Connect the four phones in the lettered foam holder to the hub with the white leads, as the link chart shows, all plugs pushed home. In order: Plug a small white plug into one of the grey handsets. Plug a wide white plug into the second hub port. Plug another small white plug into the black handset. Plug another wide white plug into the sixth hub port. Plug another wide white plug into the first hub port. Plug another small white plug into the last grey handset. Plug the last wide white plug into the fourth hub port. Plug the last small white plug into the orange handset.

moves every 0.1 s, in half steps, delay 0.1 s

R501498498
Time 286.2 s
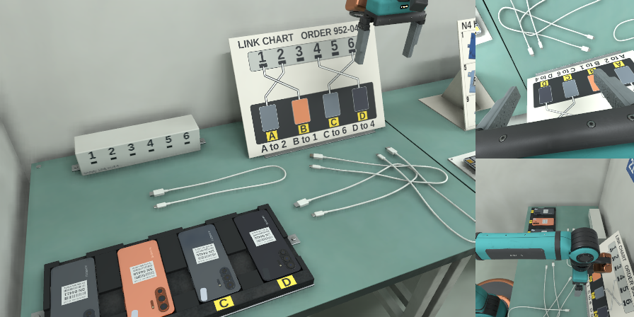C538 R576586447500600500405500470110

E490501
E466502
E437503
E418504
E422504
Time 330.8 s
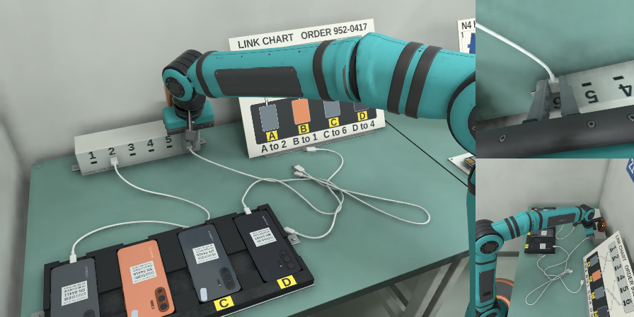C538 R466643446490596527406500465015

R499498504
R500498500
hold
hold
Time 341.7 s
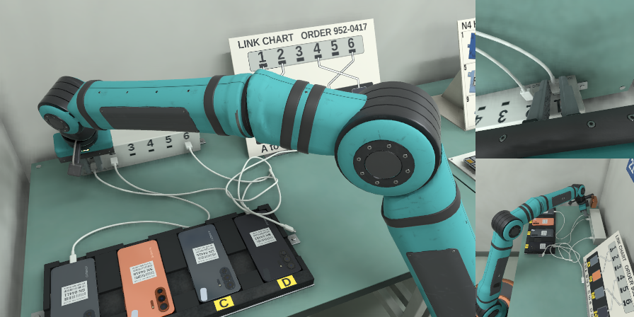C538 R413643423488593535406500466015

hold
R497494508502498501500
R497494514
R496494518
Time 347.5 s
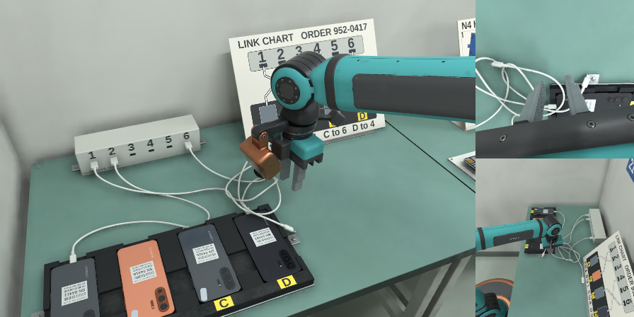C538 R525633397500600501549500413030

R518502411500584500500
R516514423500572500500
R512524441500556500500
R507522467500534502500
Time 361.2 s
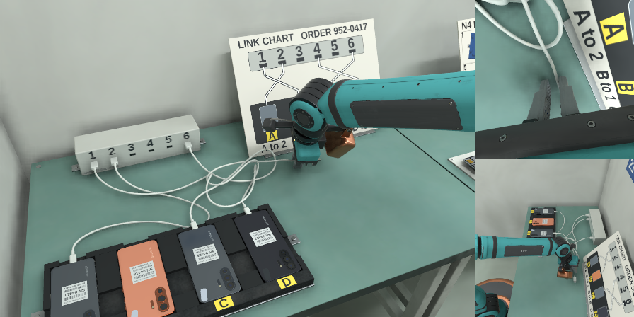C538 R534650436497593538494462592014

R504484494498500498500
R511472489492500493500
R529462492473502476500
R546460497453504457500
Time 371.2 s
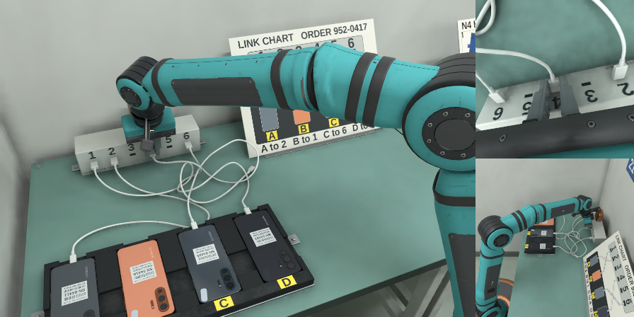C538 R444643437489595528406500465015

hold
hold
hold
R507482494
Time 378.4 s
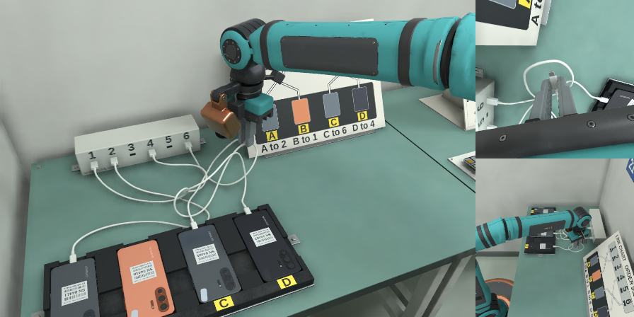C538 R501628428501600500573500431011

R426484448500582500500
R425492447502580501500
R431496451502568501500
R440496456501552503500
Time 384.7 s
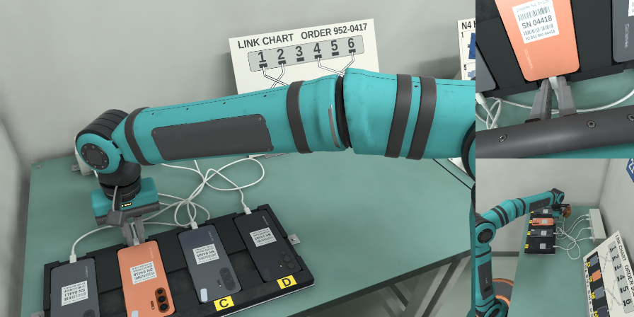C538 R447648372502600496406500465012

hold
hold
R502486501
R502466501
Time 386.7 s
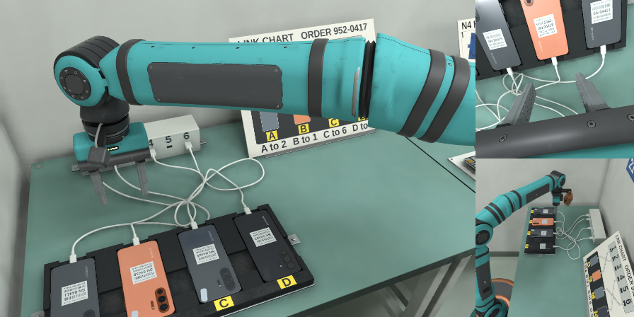C538 R447618373502600495406500465060

hold
hold
hold
hold
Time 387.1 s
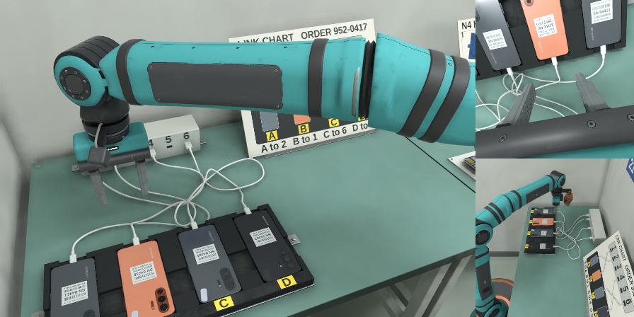C538 R447618373502600495406500465060

done
